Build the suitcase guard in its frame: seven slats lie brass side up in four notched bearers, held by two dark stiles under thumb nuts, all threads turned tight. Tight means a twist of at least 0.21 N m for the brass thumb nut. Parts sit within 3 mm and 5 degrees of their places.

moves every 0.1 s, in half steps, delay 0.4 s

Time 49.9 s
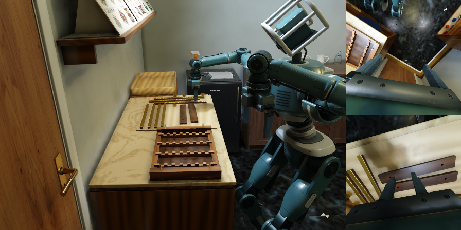C523 R526654673499600499499499400042e599594685 L560604457500600500533500406110e624574428

R519514581
R511526550
R505534518
R499526503
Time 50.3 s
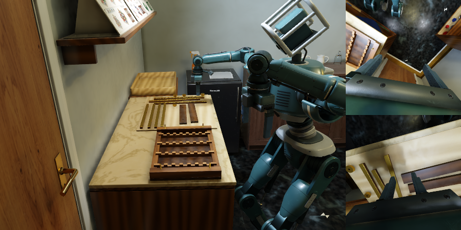C523 R532654695499600498498498400042e605593685 L560604457500600500534500406110e624575428

hold
R499502498
hold
hold
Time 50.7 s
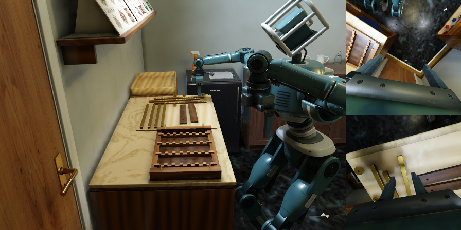C523 R534660704499600498498498400042e605594685 L560604458500600500533500406110e624575428

hold
R477504501500500500484
R451510501
R426514500
R413516502
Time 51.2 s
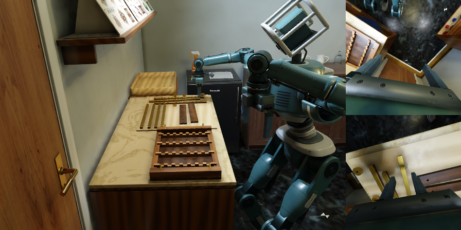C523 R534660704499600499498499400042e605594685 L560604457500600500533500406110e624575428

R407516501
R410518501
R422524501
R441532500
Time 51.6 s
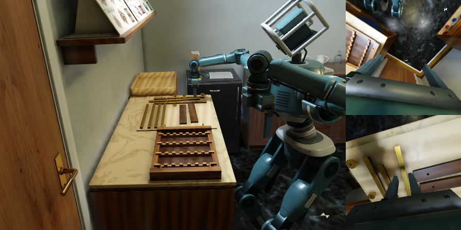C523 R524662704499600498498498400026e596595685 L560604458500600500533500406110e624575428

R468538502
R489536502503500501500
R498522501
hold
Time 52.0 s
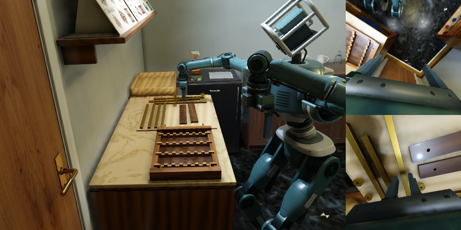C523 R506666705499600498498498400026e575599680 L560604457500600500533500406110e624575428

R500500500
R501500502500500500474
hold
R500500500
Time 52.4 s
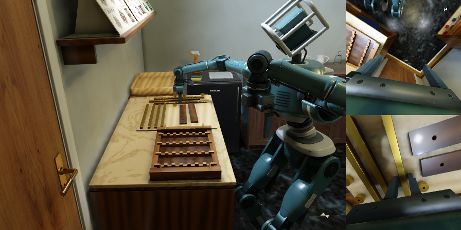C523 R501673705499600499498499400026e569602677 L560604458500600500533500406110e624575428

hold
hold
hold
R500470500
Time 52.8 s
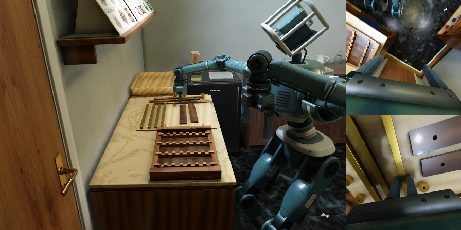C523 R501673705499600499498499400016e569602677 L560604457500600500534500406110e624575428

R499438498
R499410496500502500500
R499402484500504500500
R495420456500514500500
R488446422498522501500
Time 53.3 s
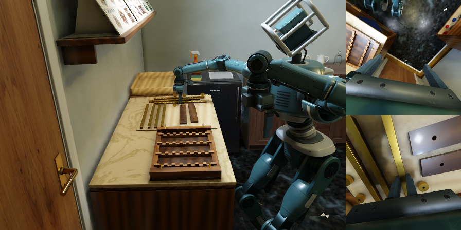C523 R501671705499600499498499400015e570601678 L560604458500600500533500406110e624575428

R486474402499526498500
R486492394499528498500
R486500390497530499500
R486500390498530501500
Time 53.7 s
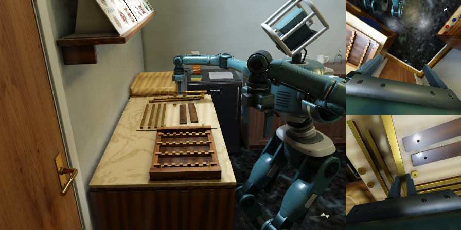C523 R501652701499600499493499400015e573599679 L560604458500600500533500406110e624575428

R486500390498530501500
R484500391497530499500e469500485
R485500393499530498500e460498483
R487500392499530498500e460496478 Le502500499
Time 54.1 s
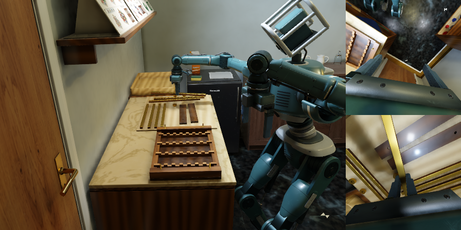C523 R498649679499600499473499404015e573599679 L560604458500600500533500406110e624575428

R487500392500530500500
R484498391498530501500
R487500392498530501500
R485500393498530501500
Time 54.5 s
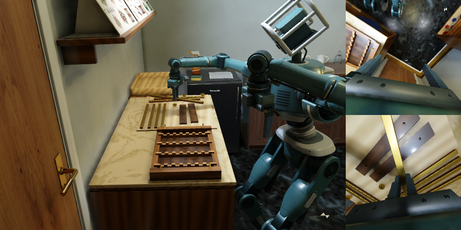C523 R495649656499600499452499412015e567599676 L560604458500600500533500406110e624574428

R485500393499530498500
R485500393499530498500
R487500392500530500500e445496445
R487500392500530500500
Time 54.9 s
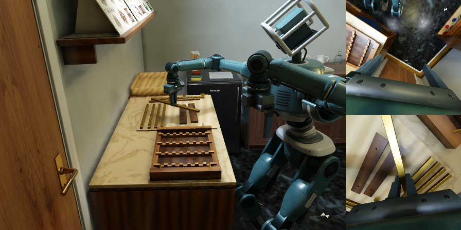C523 R492649632499600499433499425015e557599670 L560604458500600500534500406110e624574428

R484498391498530501500
R485498393498530501500
R487500392500530500500
R487500392500530500500
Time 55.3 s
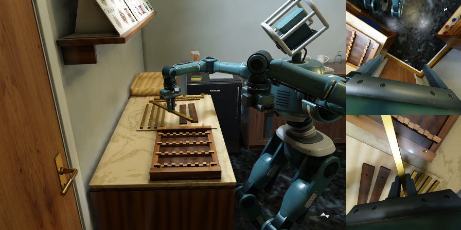C523 R489649612500600499420499440015e544600659 L560604458500600500533500406110e624575428

R487500392498530501500e464494416
R486498394498530501500
R485498393500530500500
R485498393500528500500
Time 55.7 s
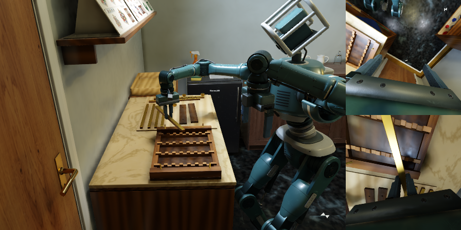C523 R485649586500600499408500462015e534600643 L560604458500600500533500406110e624575428

R487502396499528503500
R488508408499526503500
R492522443500516500500
R496532479
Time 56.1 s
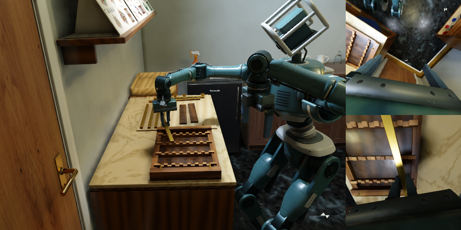C523 R482648563501600499401501484015e527599622 L560604458500600500533500406110e624575428

R499526498
R500512500498500501500
hold
hold
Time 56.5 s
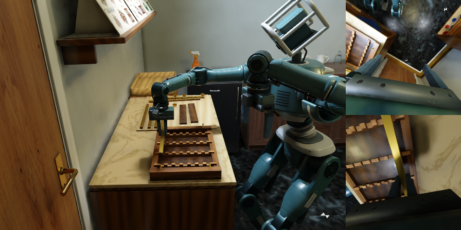C523 R479650545500600499400500501015e525600603 L560604457500600500534500406110e624575428

hold
hold
hold
R499522503504500499500e502502496
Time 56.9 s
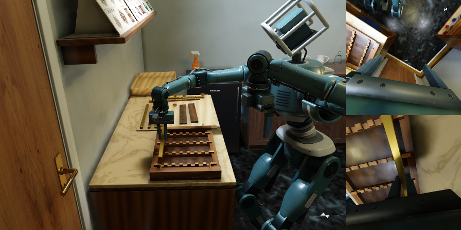C523 R479654544500600499400500502015e525602603 L560604458500600500533500406110e624575428

R501544504507500500500e503508493
R499544503e502516492
R500528500
R501516497
R501510494
R499508496498500501500
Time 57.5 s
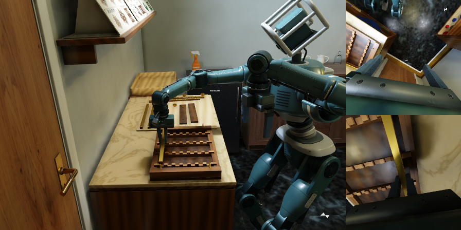C523 R479660545500600502400500502015e526603602 L560604457500600500534500406110e624575428

R499510498
R501516502496500501500
R501518502
R499512503497500499500
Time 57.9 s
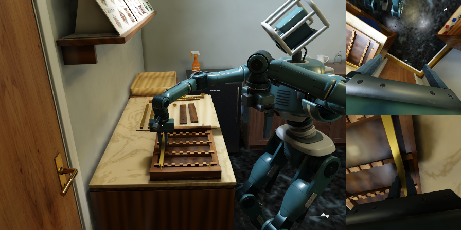C523 R479664544500600502400500502015e526605601 L560604457500600500534500406110e625574427

hold
hold
R500500500
hold
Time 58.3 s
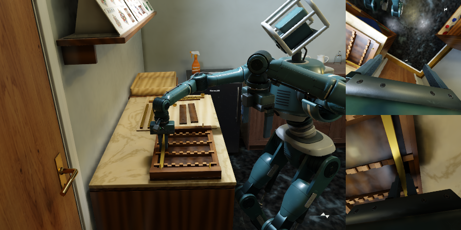C523 R479667544500600500400500502015e526607602 L560604458500600500534500406110e625574427

R500500500500500500510
R500500500500500500508
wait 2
R500488500
R500468500
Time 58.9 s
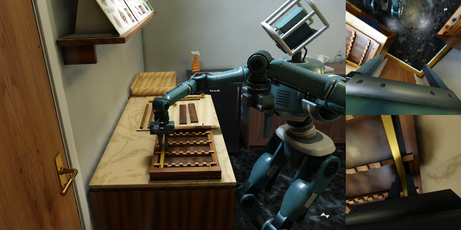C523 R479667544500600500400500502016e526607602 L560604457500600500533500406110e624574427

R500444500
R500428500
R499426498
R500440500
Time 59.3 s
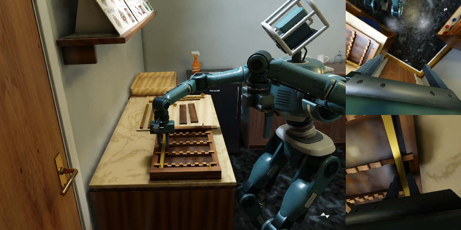C523 R479665544500600500400500502023e526607602 L560604457500600500533500406110e624574427

R500462500e498476501
R500484500
hold
hold
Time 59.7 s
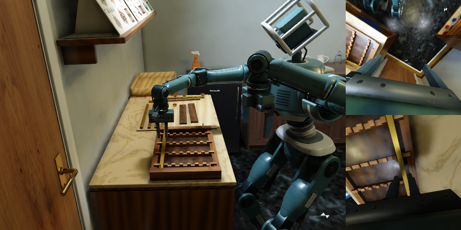C523 R479652544500600499400500502023e525601603 L560604458500600500533500406110e624574427

B499498502
B496493509
B493487518
B490480527
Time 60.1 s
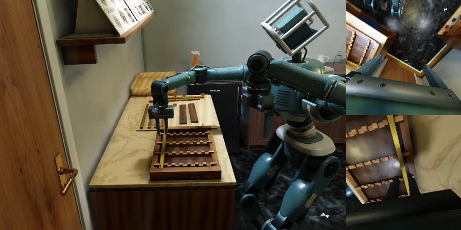C523 R479648544500600500400500502023e525598603 L560604457500600500533500406110e624574427

B487474535
B485469541
B484466545
B483465547
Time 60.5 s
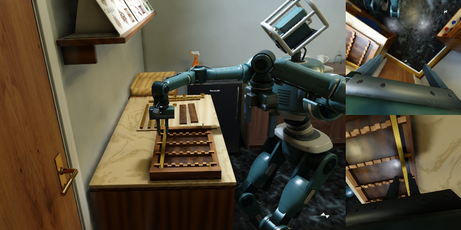C523 R480648543500600500400500498023e525598603 L565604459500600500537500407110e628574430

B483465547
B484467544
B486470540
B488474535
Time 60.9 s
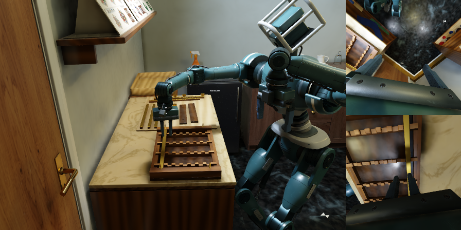C523 R485648539500600500401500486023e521598604 L579604466500600500548500412110e645574445

B490480528
B493487519
B497494509
hold
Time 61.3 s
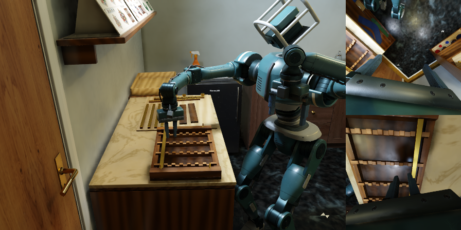C523 R490648535500600500404500473023e518598604 L592604475500600500559500419110e661574463

hold
hold
hold
hold
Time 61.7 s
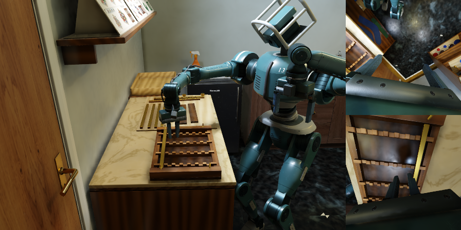C523 R492648534500600500405500468023e516598604 L597604479500600500563500422110e667574472

R500500500
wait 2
R498500530500494500516
R495500563500488500500
R492502591500482500500
R493502603500478500500
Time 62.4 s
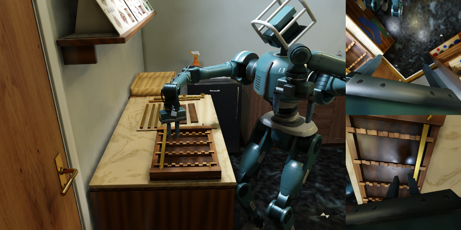C523 R491648534500600500405500469023e516598604 L597604479500600500563500422110e667574471

R493502607500478500500
R493500610501478497500e494498611
R493500610501478497500
R493500610502478499500
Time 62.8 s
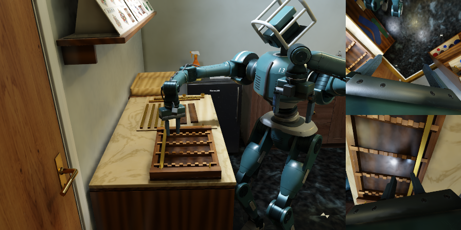C523 R491648545500600500408500461039e512599617 L597604479500600500563500422110e667574471

R493502610502478499500
R492502608500478500500
R493500607500480500500
R493500610502480499500
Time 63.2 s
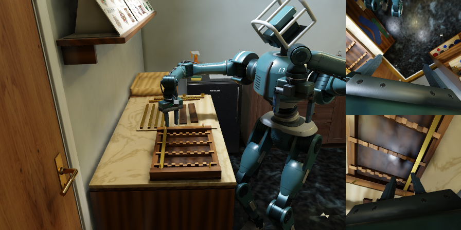C523 R489648569500600499416499446039e510599640 L597604479500600500563500422110e667574471

R493502610502478499500
R492502608502478499500
R492500608500478500500
R493500610500478500500
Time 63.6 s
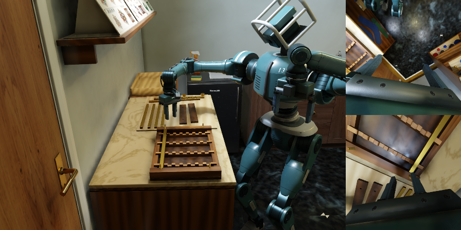C523 R488648592499600499425499434039e515600662 L597604479500600500563500422110e667574471

R493502610502478499500
R493500610502478499500
R492500608500478500500
R493500610500478500500
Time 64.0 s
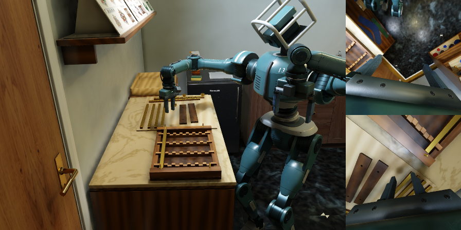C523 R486648615499600499437499422039e525599680 L597604479500600500563500422110e667574471

R493502610502478499500e551496541
R493502610503478501500e547500536
R492500608501478502500e546502530
R493500610500478500500
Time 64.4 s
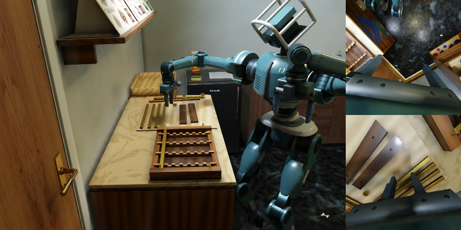C523 R485649639500600499451498413039e537597693 L597604479500600500563500422110e667574471

R494502609500478500500
R493500610502478499500
R492500608503478501500
R493500607501478502500
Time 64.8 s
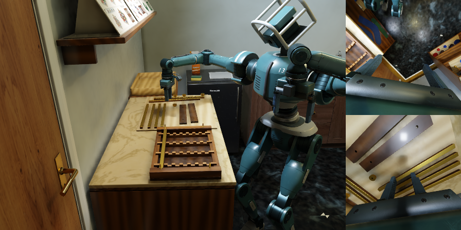C523 R484649662499600499466498406039e548597701 L597604479500600500563500422110e667574471

R494500609500478500500
R492500608502478499500e503504501
R492502608503478501500e492508498
R493504600501480502500
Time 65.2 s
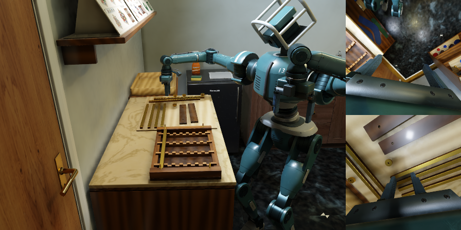C523 R482649686500600498481498402039e555596705 L597604479500600500563500422110e667574472

R496516567500486500500
R497528533
R498524511503498501500
hold
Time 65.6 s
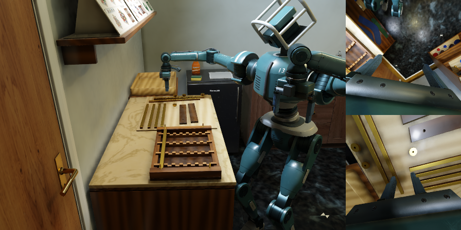C523 R481649709499600498497498400039e556596705 L597604479500600500563500422110e667574472

R500502500
hold
hold
hold
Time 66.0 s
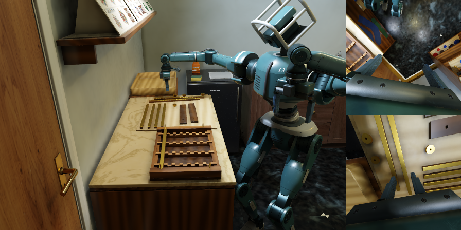C523 R480654718499600498504498400039e554597704 L597604479500600500563500422110e667574471

R522522500500500500487
R542546499
R555564500
R553570497
R534564497
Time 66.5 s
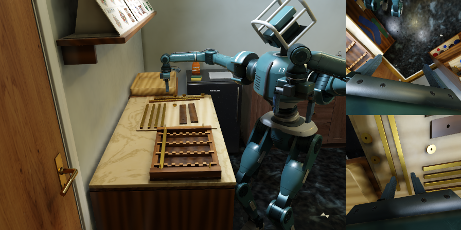C523 R480654718499600499504499400039e554597704 L597604479500600500563500422110e667574471

R512550500
R500528500
R500508500500498500500
hold
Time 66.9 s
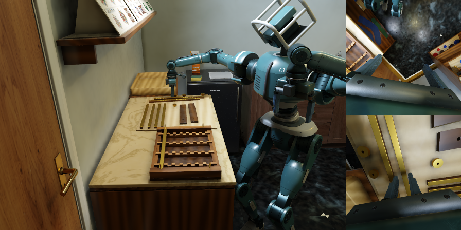C523 R490666718499600499504499400026e563597708 L597604479500600500563500422110e667574471

R500498500500500500474
R500500500
hold
hold
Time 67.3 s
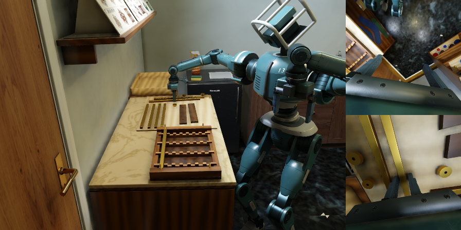C523 R492673718499600499504499400026e563598708 L597604479500600500563500422110e667574471

hold
hold
R500470500e507502503
R500438500
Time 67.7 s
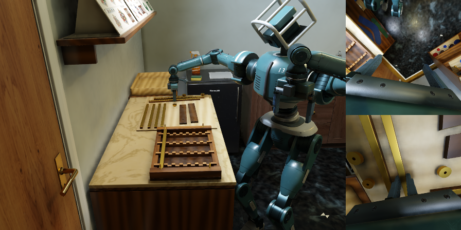C523 R492673718499600499504499400016e563598708 L597604479500600500563500422110e667574471

R499412496500498500500
R499404484500496500500
R498420453500488500500
R496446421500480500500
R497474400499476498500
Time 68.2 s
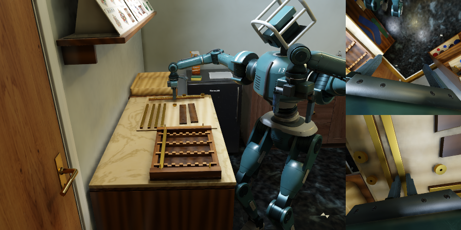C523 R492667718499600499504499400015e565597709 L597604479500600500563500422110e667574471

R497492392499474498500
R497498390500472500500e480508494
R498500391498472501500
R497500390497474499500
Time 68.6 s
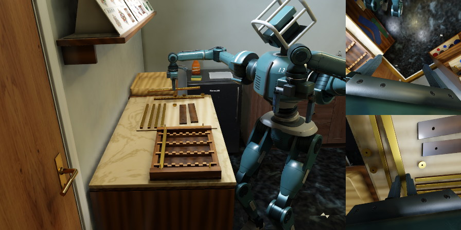C523 R492650709499600499513499401015e567594709 L597604479500600500563500422110e667574471

R497500390499474498500
R497500390500472500500
R498500391500472500500
R498500391498474501500
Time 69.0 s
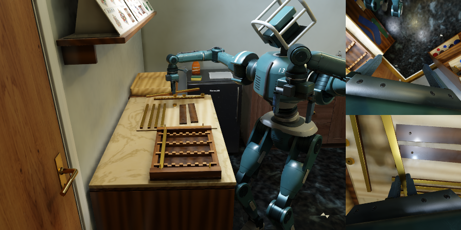C523 R491649686499600499532500405015e563595708 L597604479500600500563500422110e667574471

R498498391497474499500
R497498390499472498500
R497500390500472500500
R498500391500474500500
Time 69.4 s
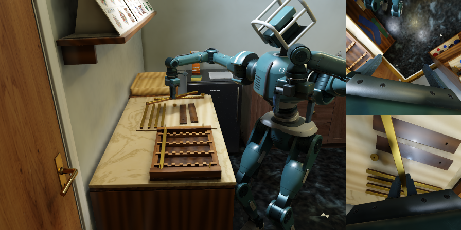C523 R491649662500600499551500414015e553595704 L597604479500600500563500422110e667574472

R498500391498474501500
R497500392498474501500
R497500392500474500500e439504428
R498500391500472500500e442502421
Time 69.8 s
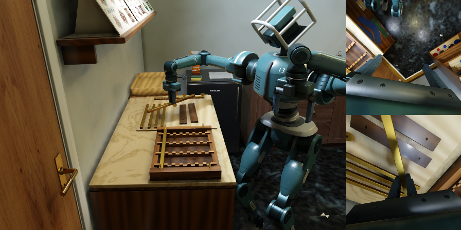C523 R490649639500600499567499426015e539597695 L597604479500600500563500422110e667574472

R498498391498472501500e447500418
R498498391498472501500
R497498390500474500500
R498500391500474500500
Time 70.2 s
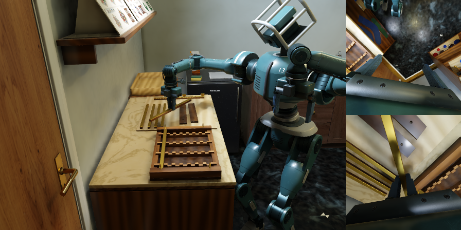C523 R489649616500600499580499440015e525600681 L597604479500600500563500422110e667574471

R498500391498474501500
R500500393498472501500
R498500391500472500500
R498498391500474500500
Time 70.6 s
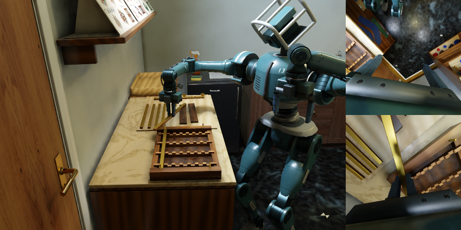C523 R489648592501600499591499458015e515600662 L597604479500600500563500422110e667574472

R497498392499474503500
R497502397499474503500
R499508407498476501500e514494405
R498522442498486501500
